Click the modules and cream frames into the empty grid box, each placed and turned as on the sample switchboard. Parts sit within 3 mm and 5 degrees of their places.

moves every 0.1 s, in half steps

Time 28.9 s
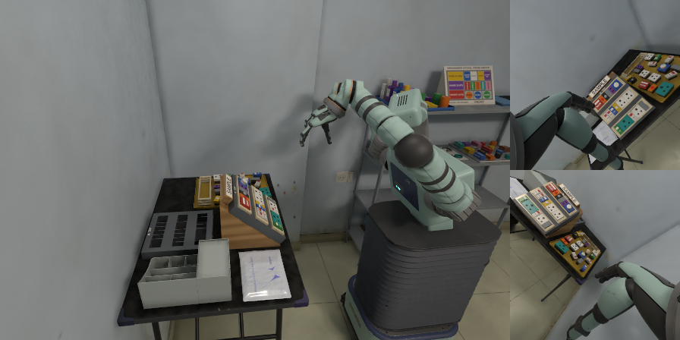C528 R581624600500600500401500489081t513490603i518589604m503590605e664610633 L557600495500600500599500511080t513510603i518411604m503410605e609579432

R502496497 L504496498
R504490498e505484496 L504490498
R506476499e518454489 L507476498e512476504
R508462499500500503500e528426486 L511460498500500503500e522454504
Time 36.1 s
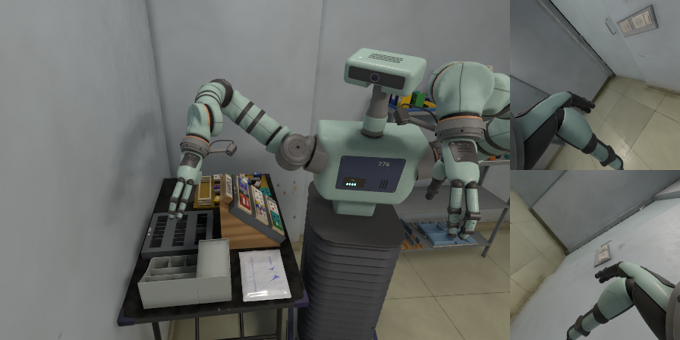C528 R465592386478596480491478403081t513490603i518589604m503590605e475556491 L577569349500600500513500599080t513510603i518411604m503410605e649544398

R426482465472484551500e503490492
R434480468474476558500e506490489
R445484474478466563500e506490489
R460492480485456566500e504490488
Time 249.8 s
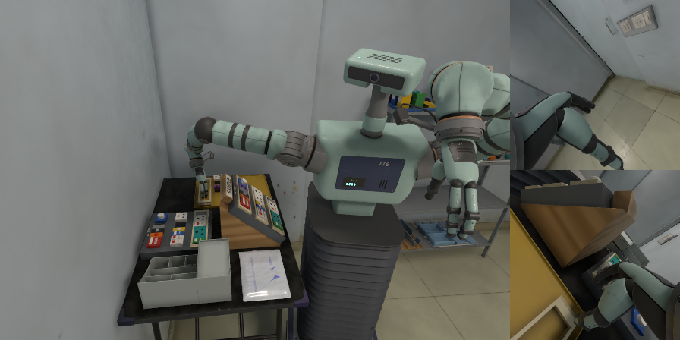C528 R448674533501600500521500402055t512506604i517573605m503573605e463591500 L577569350500600500513500599080t513510603i518411604m503410605e649544398

R504502598500586503500
R504502598500586503500
R505500596500586500500
R509500594500586500500
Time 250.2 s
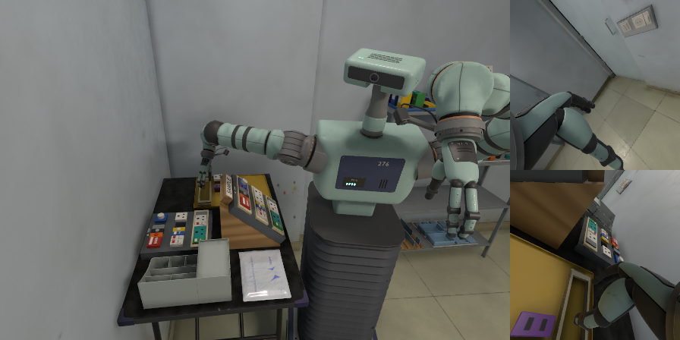C528 R448675554500600500458500409055t512506604i517573605m503573605e469599515 L577569350500600500513500599080t513510603i518411604m503410605e649544398

R512502594500588500500
R515504594502588501500
R521506588502582501500
R527508580500576500500
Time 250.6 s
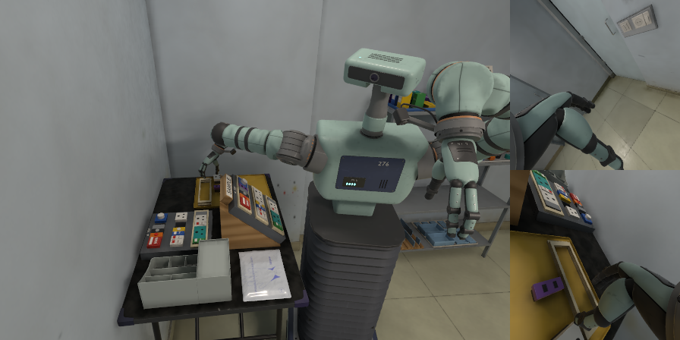C528 R451676574500600500412500453055t512506604i517573605m503573605e474603523 L577569350500600500513500599080t513510603i518411604m503410605e649544398

R533514562500560500500
R536522542500540500500
R526530522500522500500e510524507
R512532507e508524503
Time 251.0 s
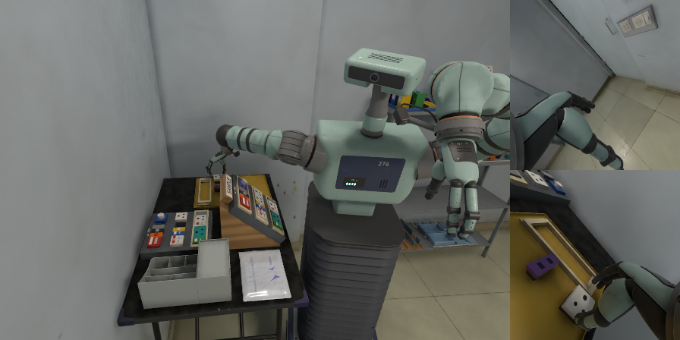C528 R457680585500600499401500484055t512506604i517573605m503573605e477607526 L577569350500600500513500599080t513510603i518411604m503410605e649544398

R504526501e506516502
R503518500e502514497
R501510498e501508496
hold
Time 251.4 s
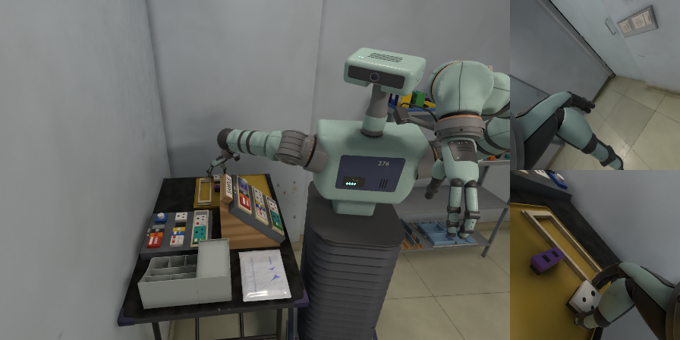C528 R457685584500600499401500484055t512506604i517573605m503573605e478610527 L577568350500600500513500599080t513510603i518411604m503410605e649544398

hold
R502498501
hold
hold
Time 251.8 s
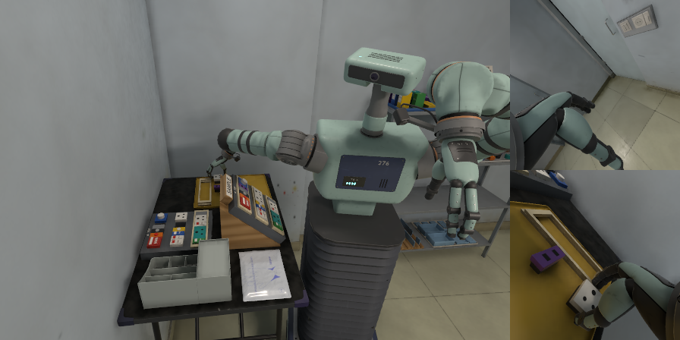C528 R457685585500600499401500484055t512506604i517573605m503573605e478611527 L577569350500600500513500599080t513510603i518411604m503410605e649544398

hold
Rt500505500i500496500m500496500
Rt500506500i500495500m500495500
Ri500495500m500495500
Rt500505500i500495500m500495500
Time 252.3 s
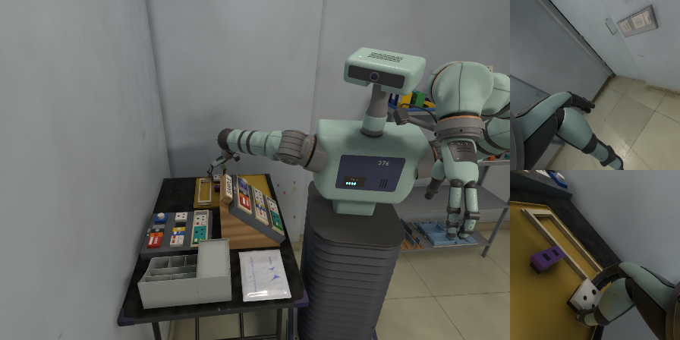C528 R457685585500600499401500484045t513511604i517568605m503568605e478610527 L577569350500600500513500599080t513510603i518411604m503410605e649544398

Rt500504500i500495500m500495500
Rt500500501i500495500m500495500
Rt500505500i500497500m500499500
Rt501514498i500493499m500497499
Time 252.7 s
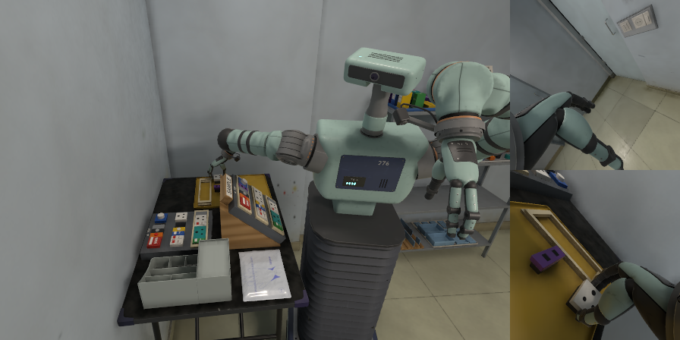C528 R457685585500600499401500484042t512511605i517565605m503566606e478610527 L577569350500600500513500599080t513510603i518411604m503410605e649544398

Rt502523495i500489498m500495498
Rt502523495i500487498m500493498
R502494501t502523495i500485497m500491498
R502482501
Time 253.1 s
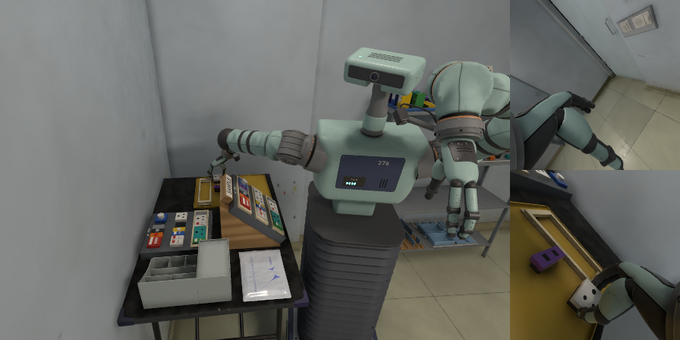C528 R457685585500600499401500484040t513513604i518565605m503566605e478610527 L577569350500600500513500599080t513510603i518411604m503410605e649544398

R503470500
R503464500
R497458498
R481446488500500500500
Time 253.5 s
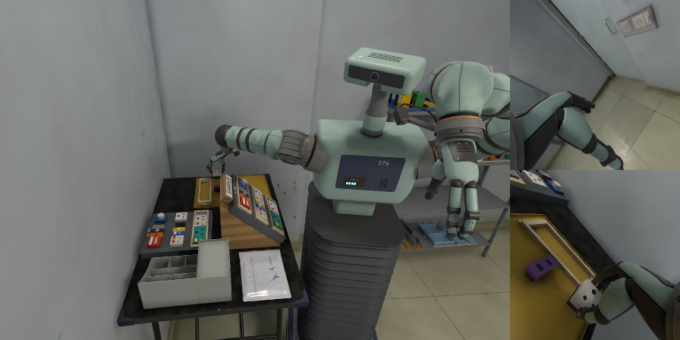C528 R456677584500600500401500484040t513513604i518565605m503566605e476606525 L577569350500600500513500599080t513510603i518411604m503410605e649544398

R468436476
R453436455500502500500
R442444437
R441458419500502500500
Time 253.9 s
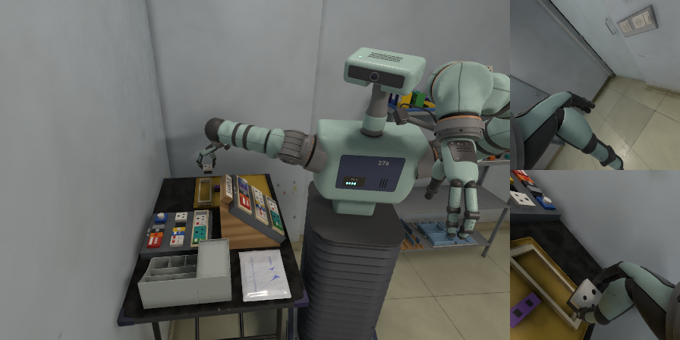C528 R445664573500600500401500485040t513513604i518565605m503566605e469596515 L577569350500600500513500599080t513510603i518411604m503410605e649544398

R445470407
R454482398498502499500
R463490392498502499500
R470496390
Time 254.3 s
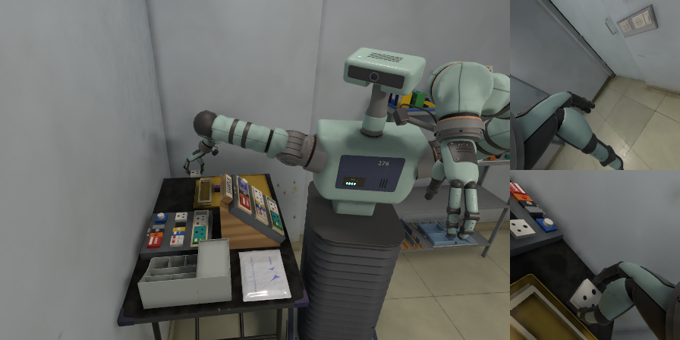C528 R435662549500600501401500487040t513513604i518565605m503566605e463583495 L577569349500600500513500599080t513510603i518411604m503410605e649544398

R475500389
R481504388498502499500
R484508388
R489512387
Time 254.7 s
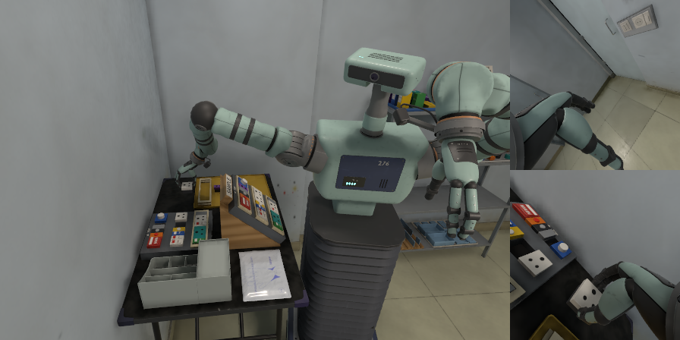C528 R431664524500600501401500488040t513513604i518565605m503566605e465571480 L577569349500600500513500599080t513510603i518411604m503410605e649544398

R494516388499502502500
R497518388
R499518392498500499500
R501520398
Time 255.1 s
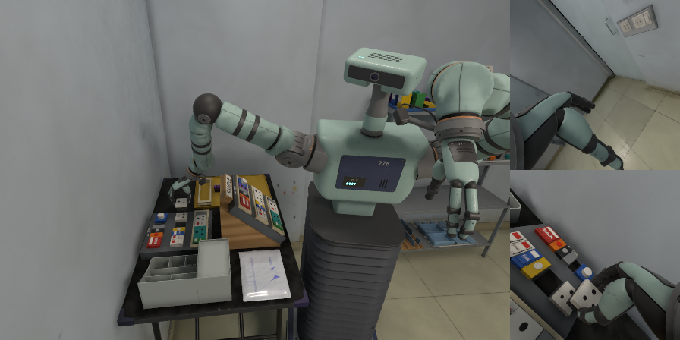C528 R430668499500600500401500489040t513513604i518565605m503566605e469563472 L577569349500600500513500599080t513510603i518411604m503410605e649544398

R503520410
R503520432
R502516454
R503508480
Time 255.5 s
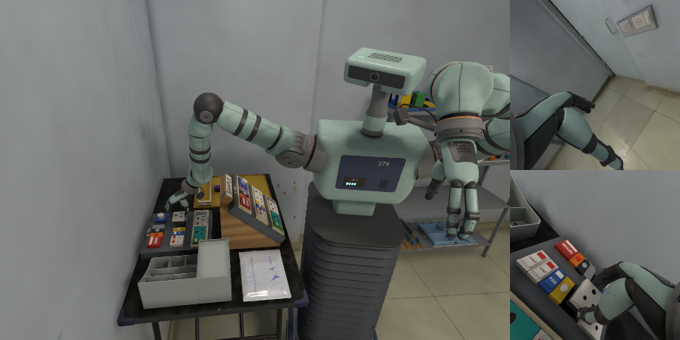C528 R430673486500600500401500489040t513513604i518565605m503566605e470562470 L577569350500600500513500599080t513510603i518411604m503410605e649544398

hold
R502496501
hold
R502496501500502500500
hold
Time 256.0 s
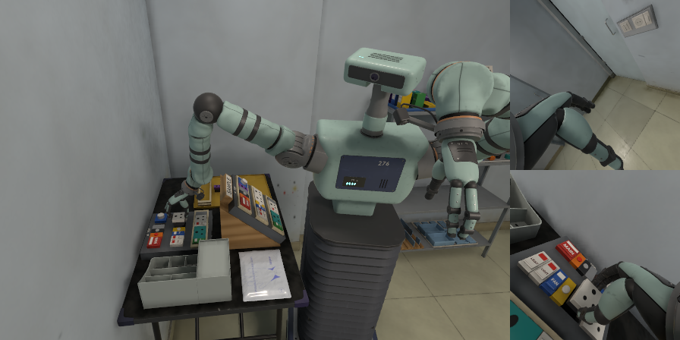C528 R430673485500600500401500490040t513513604i518565605m503566605e470562470 L577569350500600500513500599080t513510603i518411604m503410605e649544398

hold
R502504504499500502500
R502512507497500500500
R504516505
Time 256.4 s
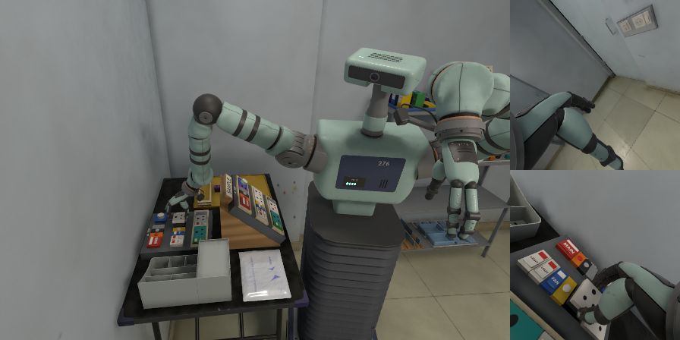C528 R430675486500600499401500490040t513513604i518565605m503566605e469563471 L577569350500600500513500599080t513510603i518411604m503410605e649544398

R500514503
R500510503
R502508501
R504504498
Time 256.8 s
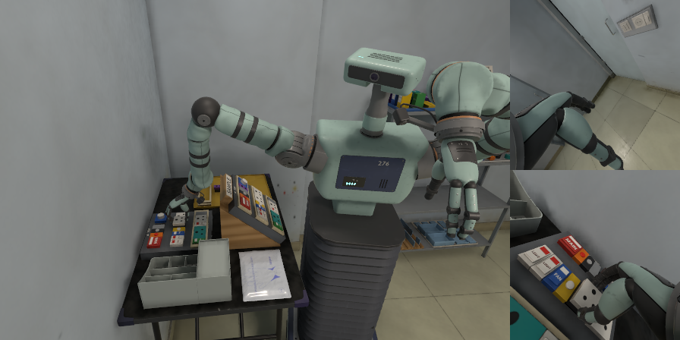C528 R430678486500600499401500490040t513513604i518565605m503566605e467566473 L577569350500600500513500599080t513510603i518411604m503410605e649544398

R507500498
R502500504
R497500510
R501502506
